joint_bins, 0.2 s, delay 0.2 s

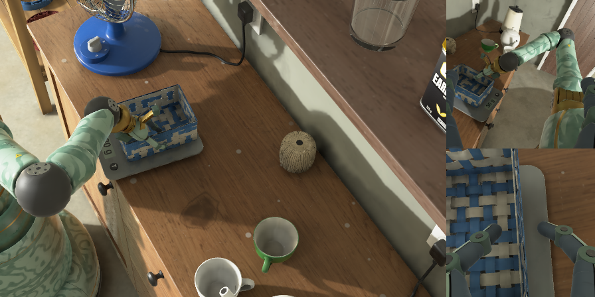R joints -7 114 8 139 -126 53 -7, 394 -264 872, 64 -9 -77, -14 -99 0, 25, tips 0 -19 96, 0 17 96. L joints 95 42 -11 131 -67 69 -48, 235 53 1193, 18 -97 -15, -94 -21 26, 83, tips 0 50 96, 0 -49 97. Torso joints 237. Camera 70 -1028 2046, 30 48 -83, 87 -50 2

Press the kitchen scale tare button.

136 130 128 128 138 128 123 76 128 131 128 128 123 128 128 128 128 128 128 128 128 255 128 128 128 128 128 128 128
